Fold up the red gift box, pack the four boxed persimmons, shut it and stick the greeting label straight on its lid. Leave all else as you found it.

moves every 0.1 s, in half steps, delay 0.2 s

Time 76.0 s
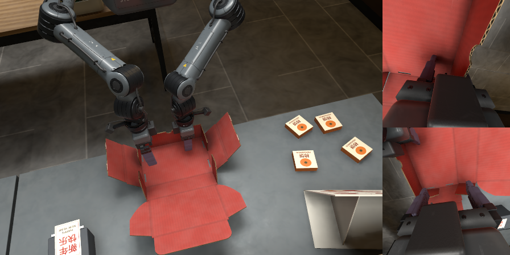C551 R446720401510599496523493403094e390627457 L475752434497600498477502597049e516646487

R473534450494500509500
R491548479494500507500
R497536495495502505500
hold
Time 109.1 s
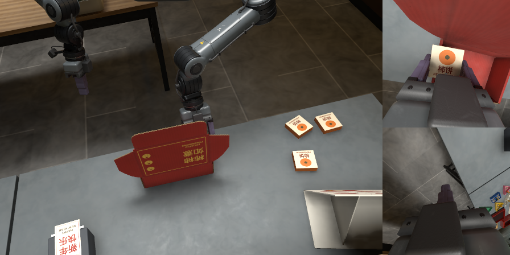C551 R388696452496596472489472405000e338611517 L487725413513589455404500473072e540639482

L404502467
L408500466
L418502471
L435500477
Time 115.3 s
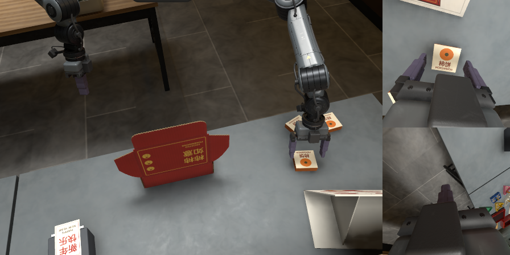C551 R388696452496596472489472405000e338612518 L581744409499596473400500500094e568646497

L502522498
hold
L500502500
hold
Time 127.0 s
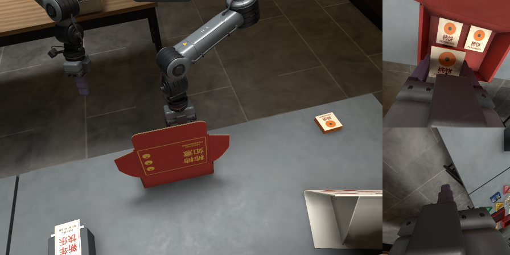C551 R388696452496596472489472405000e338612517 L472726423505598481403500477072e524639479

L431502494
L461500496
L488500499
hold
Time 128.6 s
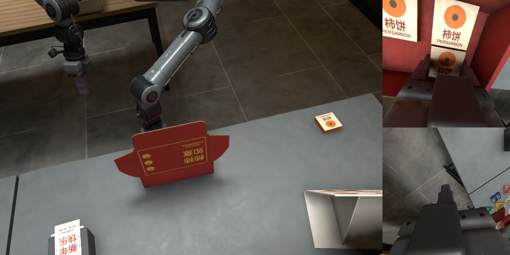C551 R388696452496596472489472405000e338611517 L450751420504598480402500478072e493655484

hold
hold
hold
hold
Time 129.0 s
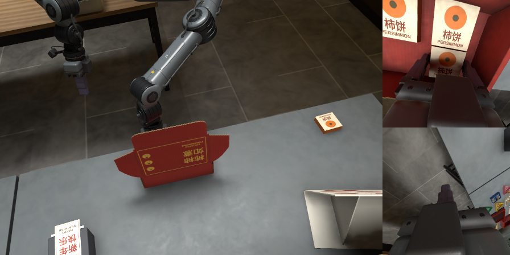C551 R388696452496596472489472405000e338611517 L450751419504598480402500478085e493655484

L500462500
L500422500
L502400496
L506402499
L527412505
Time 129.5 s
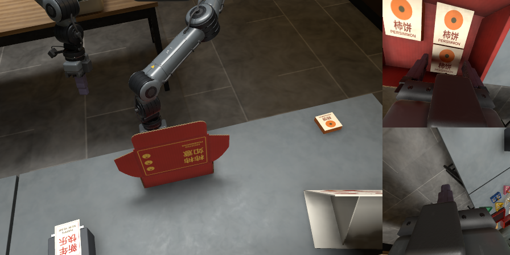C551 R388696452496596472489472405000e338611517 L450742420504598480402500478085e497650482

L555430508
L582460509
L598490511502500500509
L604506512
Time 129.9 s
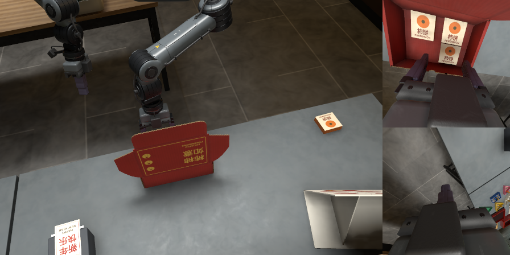C551 R388696452496596472489472405000e338611517 L456723420504598480402500478085e509640479

L602506512e594496509
L602504510502498500500e588494516
L604506510e589498522
L604508512e588500528
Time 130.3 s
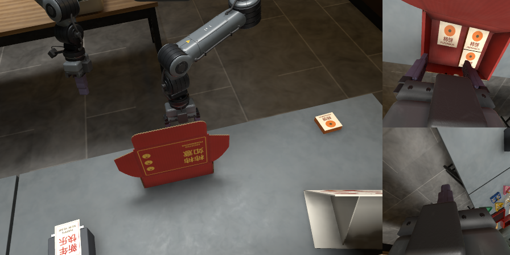C551 R388696452496596472489472405000e338611517 L478722423504598480402500478094e531639480

L604504514504498502500
L602502510
L602508510
L602508514502498500500
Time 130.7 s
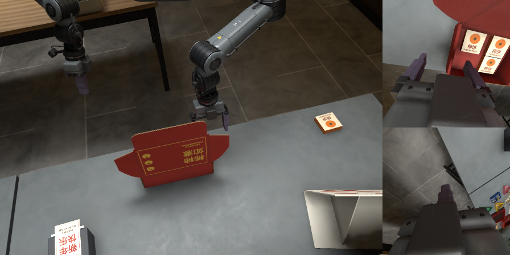C551 R388695452496596472489472405000e338611517 L502723425504598482403500477094e551639486

L603508518504498500500
L601508521e562494545
L600508525e560494547
L600508527502498500500e554498548
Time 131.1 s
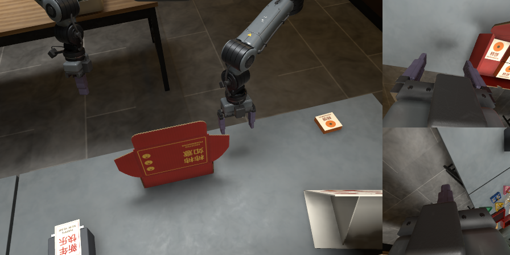C551 R388696452496596472489472405000e338611517 L524725429504599484403500476094e566640495

L598510527502498502500
L598512527502498502500
L600512529
L600510527502498500500
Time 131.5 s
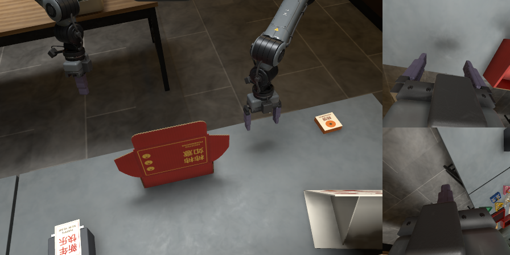C551 R388695452496596472489472405000e338611517 L546727434504599485403500475094e578639506

L600510527504498500500
L600510527
L600510527502498500500
L600510529
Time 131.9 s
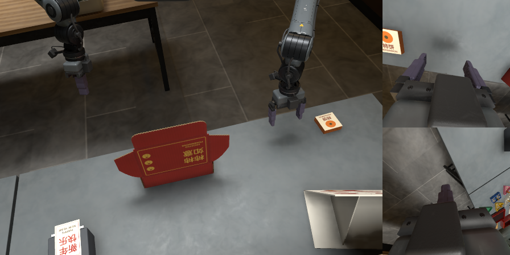C551 R388696452496596472489472405000e338611517 L569729441503599487403500474094e586640516

L598510527502498500500
L598510527
L596508525502498500500
L583508525
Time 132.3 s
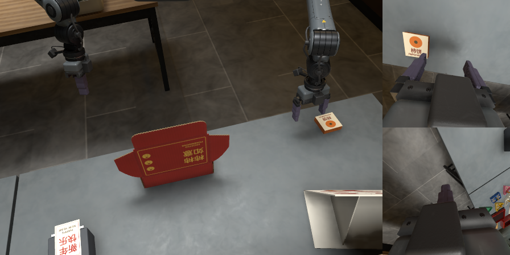C551 R388696452496596472489472405000e338611517 L591732447503599489404500473094e591640524

L567508518e504494504
L537504510500500500500e502494500
hold
L500500500
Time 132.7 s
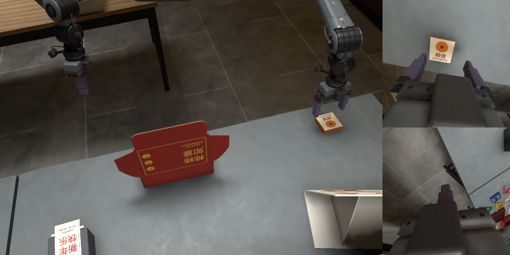C551 R388696452496596472489472405000e338612517 L609734452503599490404500472094e592640527

hold
L500506500
L504538496
L507568493
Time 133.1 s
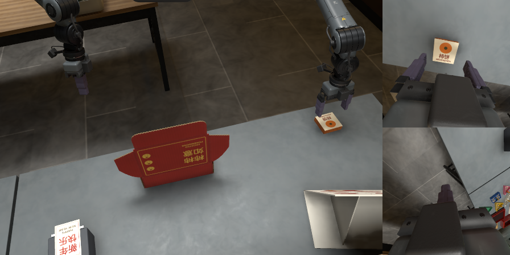C551 R388695452496596472489472405000e338612518 L611733452503599490404500472094e592640527

L506574495
L502560498500500500470
L500540500
L500522500
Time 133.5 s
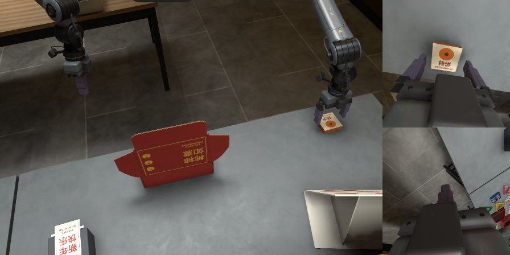C551 R388696452496596472489472405000e338612517 L612745451503599490404500472094e590644522

hold
hold
L502500500
hold
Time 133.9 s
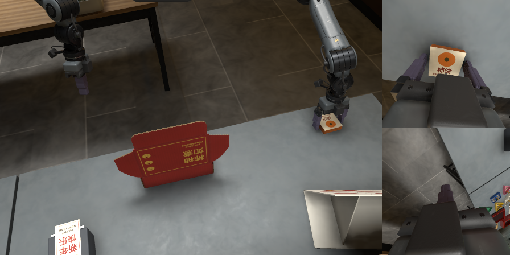C551 R388696452496596472489472405000e338612517 L612751451503599490404500472086e588647520

hold
hold
hold
L494458499
L483418496
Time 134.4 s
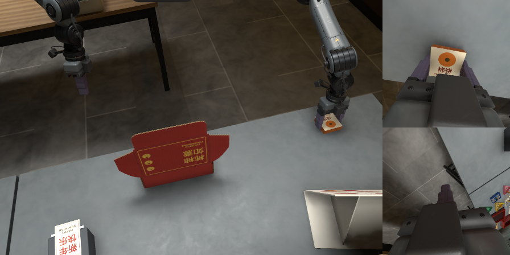C551 R388696452496596472489472405000e338612517 L612751451503599490404500472072e588647520

L462412488
L436432483
L415458478
L406478475500502500500e492486479
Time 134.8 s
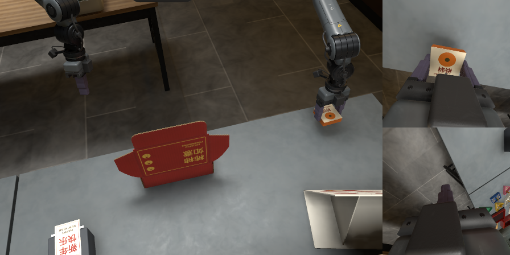C551 R389696452496596472489472405000e338612518 L606736450503599490404500472072e591642524

L402486473500504500500
L402488473
L402490475
L402490475500502502500
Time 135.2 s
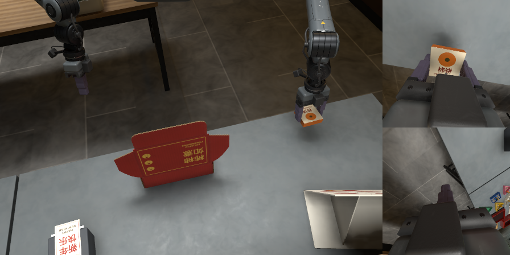C551 R388696452496596472489472405000e338611517 L585731444503599490404501474072e589639521

L402490475
L402490473
L402488473500502500500
L402490475e458494449
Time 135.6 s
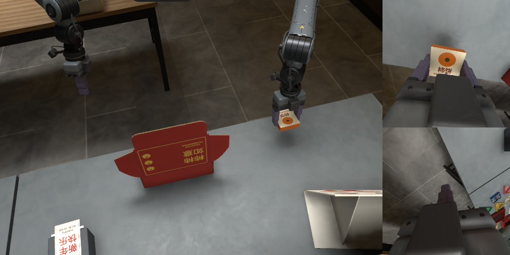C551 R388696452496596472489472405000e338612517 L563729438503599490403500474072e584640513

L402490475
L404488475500502500500
L403490477
L401492477500502500500e440494451
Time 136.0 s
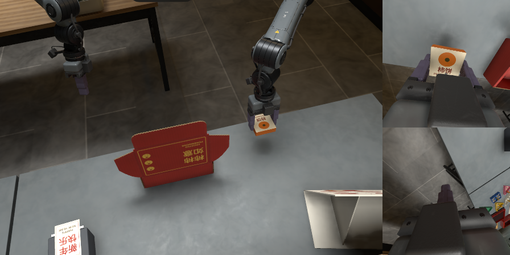C551 R388696452496596472489472405000e338612517 L542726433503599490403500476072e575639502

L401494481e438482453
L402496487500502500500e437486459
L400500491e435498463
L399502494500502502500e436502465
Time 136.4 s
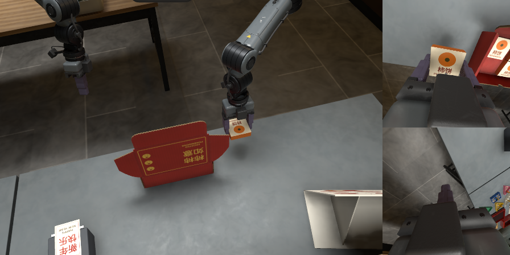C551 R388696452496596472489472405000e338612518 L520725428503599490403500477072e562637492

L399504498
L401502497500502500500
L399504498
L401504499
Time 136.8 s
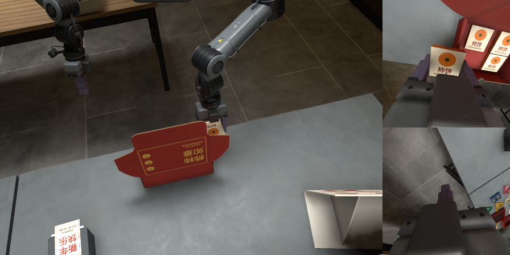C551 R388696452496596472489472405000e338612518 L497725427502600490402500478072e547638484

L415504500
L434502500e443498491
L464500498
hold
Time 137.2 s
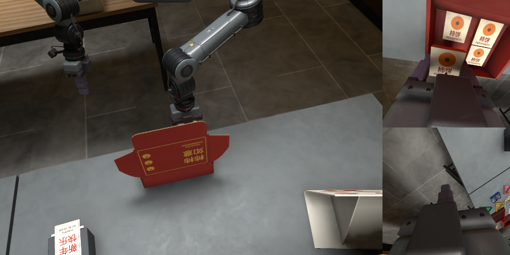C551 R388696452496596472489472405000e338612518 L477726427502600490402500479072e530640480

L502500500
hold
L498506500
L500540500
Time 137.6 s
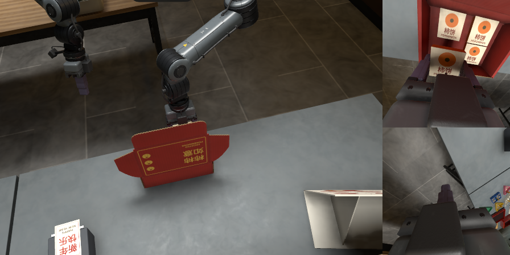C551 R389696452496596472489472405000e338612517 L474726426502599490402500478072e526639479

L500576502
L500586504
L502576498
L503558494498500500500
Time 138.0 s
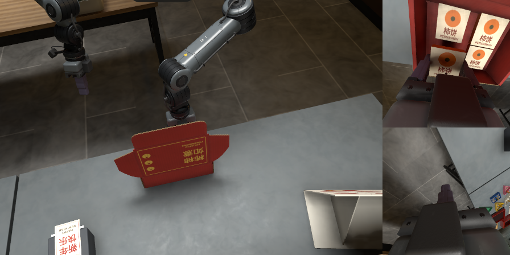C551 R388696452496596472489472405000e338612517 L474738427502600491402500478072e525644479

L501540492
L501526494
L500516498500500500513
L500506500
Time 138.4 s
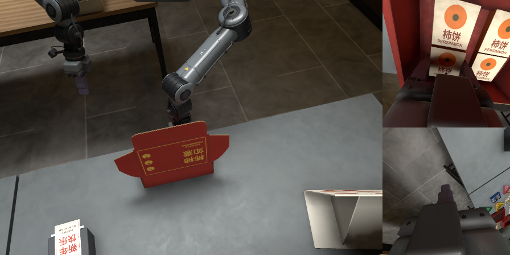C551 R388696452496596472489472405000e338612517 L475749426502599490402500479072e521652480

hold
hold
hold
hold
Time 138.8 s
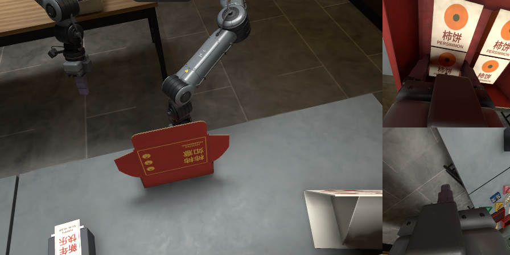C551 R388696452496596472489472405000e338612517 L475751425502599490402500479084e521653480

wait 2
L500462500e507472495
L500422500
L502410496
L502418500
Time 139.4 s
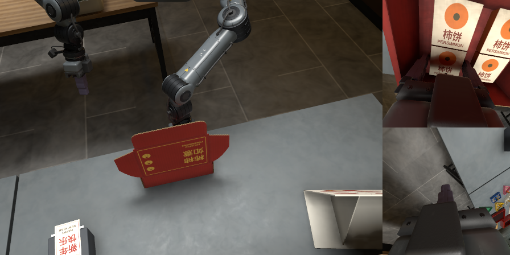C551 R388696452496596473489472405000e338612517 L474748426502599490402500479085e522651480

L498420502
L498424502e508456497
Re500502500 L499436508e508452499
L498454514e510458501
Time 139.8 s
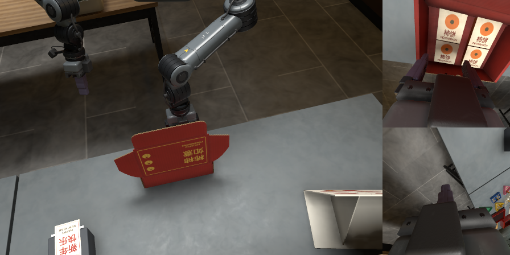C551 R388696452496596472489472405000e338612517 L475729426502599490402500479085e526641479

L499476510e504474502
hold
hold
L498498500
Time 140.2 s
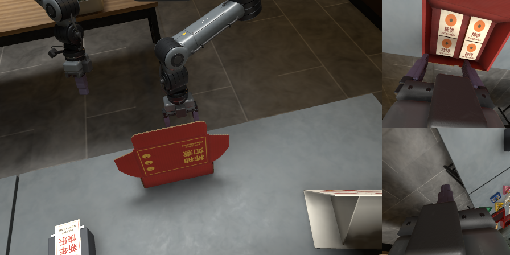C551 R388696452496596472489472405000e338612517 L474718427502599490402500479085e528632479

hold
hold
B502497504
B506491516
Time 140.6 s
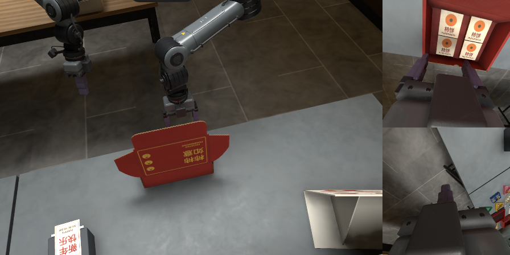C551 R388696452496596472489472405000e338612517 L474718428502599490402500479085e527632479

B511482533
B516473548
B520467558
B522464564
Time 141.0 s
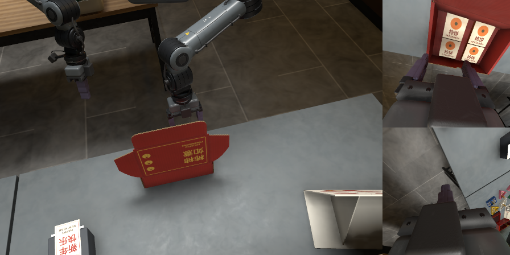C551 R392696445498596472496472404000e337612509 L479718427503599490404500472085e528632481

B523465564
B521468559
B517473549
B511481534
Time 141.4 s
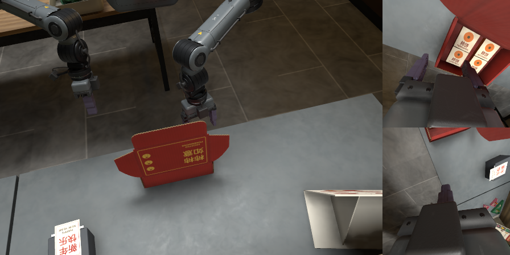C551 R403696426503596472514472405000e337612480 L492718425505599491411500454085e530632488

B505490517
hold
hold
hold
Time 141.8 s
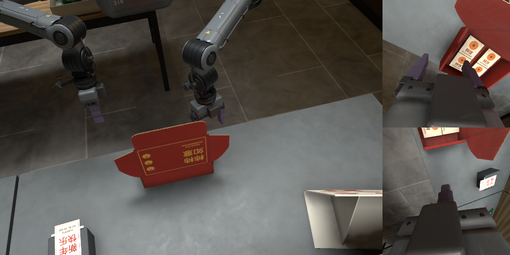C551 R409695418506596473523472407000e339612463 L498718425505599491416500446085e530632492

hold
hold
hold
R536476494502500500500e538468497 L518494504498514493509e509476506
